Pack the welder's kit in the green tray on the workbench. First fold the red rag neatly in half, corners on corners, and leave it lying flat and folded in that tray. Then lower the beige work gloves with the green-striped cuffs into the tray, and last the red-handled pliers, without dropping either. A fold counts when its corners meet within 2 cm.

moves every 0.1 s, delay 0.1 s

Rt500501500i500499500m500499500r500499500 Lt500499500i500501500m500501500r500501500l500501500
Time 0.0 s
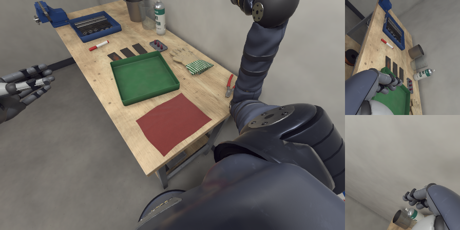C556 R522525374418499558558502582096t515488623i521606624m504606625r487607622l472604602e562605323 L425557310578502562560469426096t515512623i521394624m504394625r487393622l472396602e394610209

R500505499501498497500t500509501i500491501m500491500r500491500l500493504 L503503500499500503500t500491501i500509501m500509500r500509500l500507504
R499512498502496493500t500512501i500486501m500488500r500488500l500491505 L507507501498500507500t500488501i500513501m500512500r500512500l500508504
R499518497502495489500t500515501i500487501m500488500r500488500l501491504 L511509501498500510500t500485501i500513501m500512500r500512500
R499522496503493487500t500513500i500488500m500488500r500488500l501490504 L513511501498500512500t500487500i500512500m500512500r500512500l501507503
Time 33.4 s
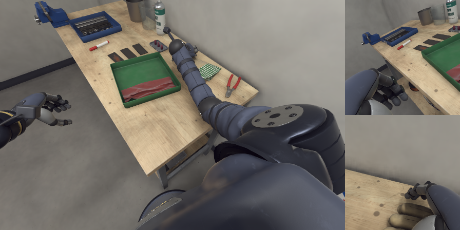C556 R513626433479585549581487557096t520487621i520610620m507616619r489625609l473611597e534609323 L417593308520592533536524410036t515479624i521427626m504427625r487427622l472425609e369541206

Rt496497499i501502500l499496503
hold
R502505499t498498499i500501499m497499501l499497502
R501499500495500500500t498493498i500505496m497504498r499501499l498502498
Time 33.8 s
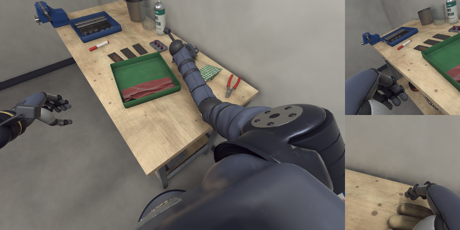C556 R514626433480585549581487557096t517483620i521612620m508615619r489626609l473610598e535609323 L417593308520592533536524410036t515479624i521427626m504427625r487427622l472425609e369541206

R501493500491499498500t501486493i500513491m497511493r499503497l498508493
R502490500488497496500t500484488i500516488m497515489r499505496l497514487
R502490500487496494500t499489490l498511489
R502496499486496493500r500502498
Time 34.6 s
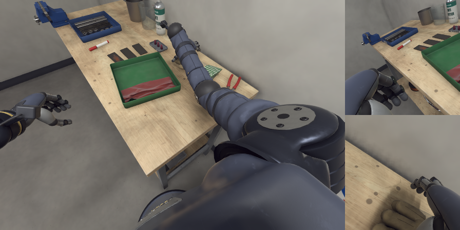C556 R515626430492599514574496567096t515463606i521629607m504630608r487631604l470623586e530597332 L417593308520592533536524410036t515479624i521427626m504427625r487427622l472425609e369541206

R500511500
R500511500500500500500
R500509500
R500505500
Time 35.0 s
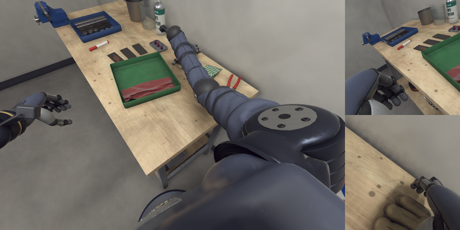C556 R515630430494599511573497568096t515463606i521629607m504631608r487631604l469625583e529595333 L417593308520592533536524410036t515479624i521427626m504427625r487427622l472425609e369541206

hold
Rt500501501
hold
Rt500505505i500495505m500495505r500495505l501496505
Ri500495504
Rt500503503i500494504m500494504r500495504
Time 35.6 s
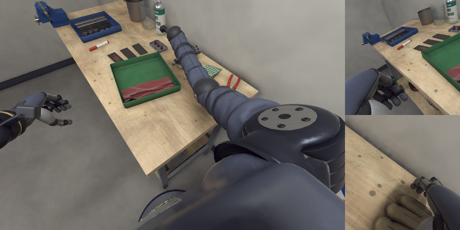C556 R515630430493599511573498568096t515464608i521627610m504628611r487628607l470623586e529595333 L417593308520592533536524410036t515479624i521427626m504427625r487427622l472425609e369541206

R501502500t500499499i500494505m500494505r500494504l501497503
Ri500501499m500494504r500499500l501497503
R500502500t500506504i500499500m500499500r500499500l501495505
R500501499t499508505m500501498
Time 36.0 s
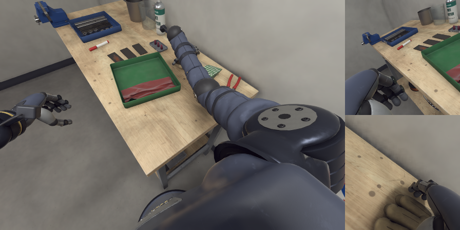C556 R515630430494599511573497568096t516464607i521623613m504623616r488625610l471619590e529595333 L417593308520592533536524410036t515479624i521427626m504427625r487427622l472425609e369541206

R500500500t499508506i500497502m500500499r500501500
R501500500t499506504m500498501
R501499500t499504503m500497501r500499501l500499501
R501499500r500497502
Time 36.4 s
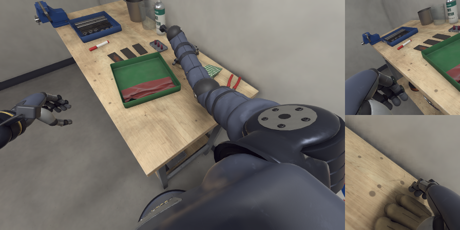C556 R515630430494599511573497568096t516468610i521623612m504624614r488627609l471616593e529595333 L417593308520592533536524410036t515479624i521427626m504427625r487427622l472425609e369541206

Rt499503501
R500499500
Rt499504502i500497502m500497501r500498501
hold
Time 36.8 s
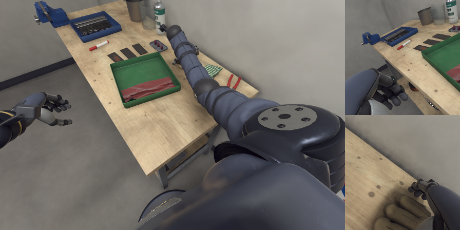C556 R515629430494599511573497568096t516468610i521623613m504623614r488625610l472615594e529595333 L417593308520592533536524410036t515479624i521427626m504427625r487427622l472425609e369541206

hold
hold
hold
R501504500499500501500
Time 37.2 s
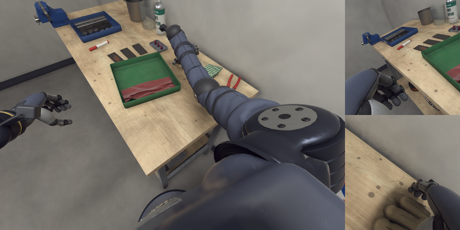C556 R515629430494599511573497568096t516468610i521622613m505623614r488625610l472615594e529595333 L417593308520592533536524410036t515479624i521427626m504427625r487427622l472425609e369541206

R501506500498500502500
R500506500
R500505500
R500504500
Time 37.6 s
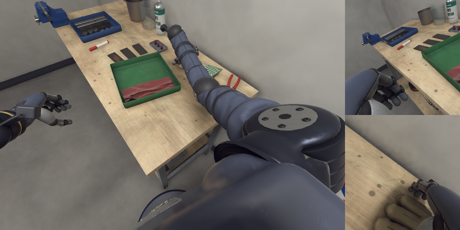C556 R515630430492599510573499568096t516467610i522623613m505623614r488625609l472615594e529595333 L417593308520592533536524410036t515479624i521427626m504427625r487427622l472425609e369541206

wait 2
R500503500
R500501500
R500500500
R500499500
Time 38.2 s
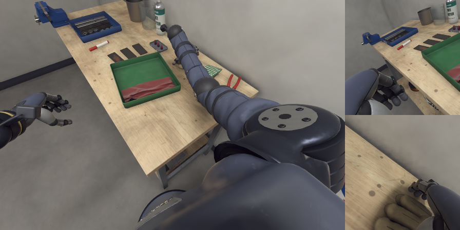C556 R515630430492599509573499568096t516467610i522623613m505623614r488625609l472615594e529595333 L417593308520592533536524410036t515479624i521427626m504427625r487427622l472425609e369541206

R500498500
R500497500
R500497500
R500498500t498504503i499496502m500496502r500497501
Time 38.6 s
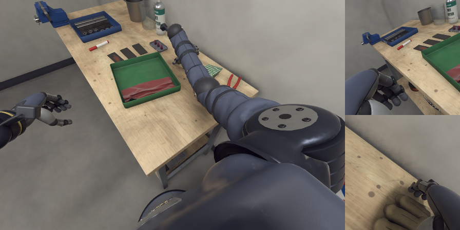C556 R515629430492599509573499568096t516468610i521622613m505623614r488625610l472615594e529594333 L417593308520592533536524410036t515479624i521427626m504427625r487427622l472425609e369541206

R500499500
R500499500r500498501l500499501
Rt499504503i500497502m500496502
Rt499505503i500496502m500496502
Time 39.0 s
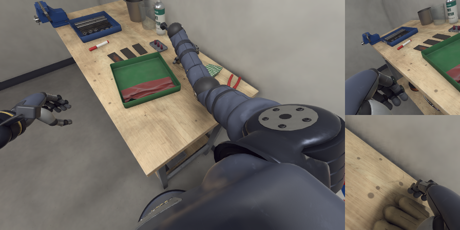C556 R515628430492599509573499568096t515470612i521620614m505622615r488623610l472615594e529594333 L417593308520592533536524410036t515479624i521427626m504427625r487427622l472425609e369541206

Rt500506503i500496502m500495502l500499501
Rt500507504i500494503m500494503r500498501l500498502
Rt499508504i500493504m500493503r500500501l500497502
R500500499t499509504i500492504m499492503l500497502
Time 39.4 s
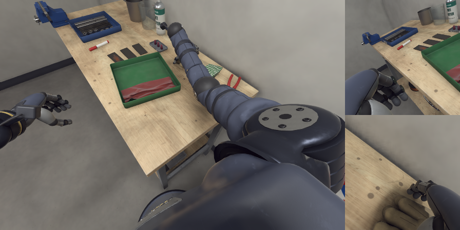C556 R515628430492599509573499568096t515474615i521618616m505620617r488622611l472613596e529594333 L417593308520592533536524410036t515479624i521427626m504427625r487427622l472425609e369541206

R499499499501500499500t500511505i500492504m499492503r500499500
R499499499t500511505i499492504m499491503r500498501l500499501
R499498499501500499500t500512505i499492503m500491503l500499501
R500497499t499513504i500491503m500491503l500498502
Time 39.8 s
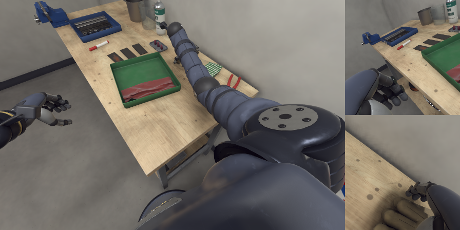C556 R515627430493599510573498568096t516478617i521614619m504616619r488621612l472610598e529594333 L417593308520592533536524410036t515479624i521427626m504427625r487427622l472425609e369541206

R500497499t499513504i500492503m500491503r500499501l500496503
R500497500t499512504i500493503m500491503r500498501l499496503
R500498500t498511503i500493503m500491503l498496503
R500498499t498510502m500491502l498496502
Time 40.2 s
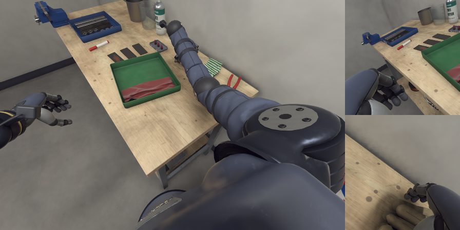C556 R515624430494599511573497568096t516488621i521607622m505611622r488619613l473606601e529594334 L417593308520592533536524410036t515479624i521427626m504427625r487427622l472425609e369541206

R500498499t498505501i500497501m500493502l498495503
R501498499t499499500i501501500r500501500
R501498500t500504502i500497503m499494503l500497502e504499501
R500497500t500502502i500498503m499495503
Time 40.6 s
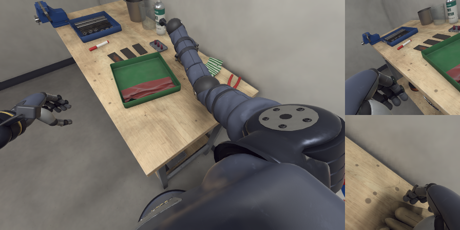C556 R515623430494599511573497568096t515491622i521604623m505608623r488619613l472602604e529594334 L417593308520592533536524410036t515479624i521427626m504427625r487427622l472425609e369541206

R500497500m500496502
R500497500m500496501
hold
Rm500496500
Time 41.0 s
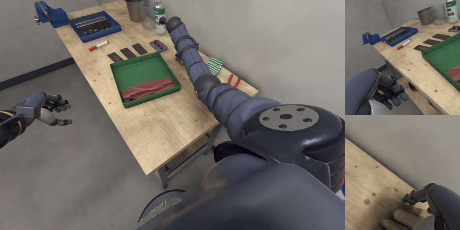C556 R515621430494599511573497568096t515492624i521601626m504606625r488620613l472600605e529593334 L417593308520592533536524410036t515479624i521427626m504427625r487427622l472425609e369541206

Rt500506502i500496500m500492500l500496502
hold
R500500499t500506502i500497500
R499500499l500498501
